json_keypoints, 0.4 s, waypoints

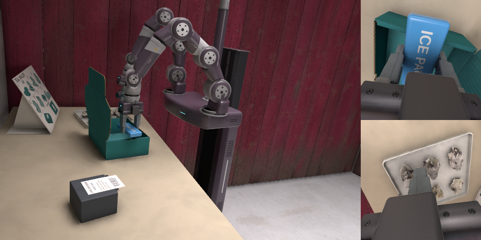R 337 -270 161, 21 0 -98, 98 0 21, 0. L 429 95 124, 0 1 -100, 99 12 0, 55. Base. Camera 859 1165 551, -51 -80 -30, -86 50 11
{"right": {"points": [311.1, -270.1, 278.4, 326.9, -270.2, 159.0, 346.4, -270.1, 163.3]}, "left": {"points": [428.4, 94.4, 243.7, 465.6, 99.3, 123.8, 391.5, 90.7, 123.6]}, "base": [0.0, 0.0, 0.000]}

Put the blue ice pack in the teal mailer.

{"right": {"points": [311.1, -270.8, 278.4, 326.8, -270.5, 159.0, 346.4, -270.5, 163.3]}, "left": {"points": [444.3, -24.3, 238.0, 491.7, -25.9, 122.8, 425.5, -24.8, 114.9]}, "base": [0.0, 0.1, 0.000]}
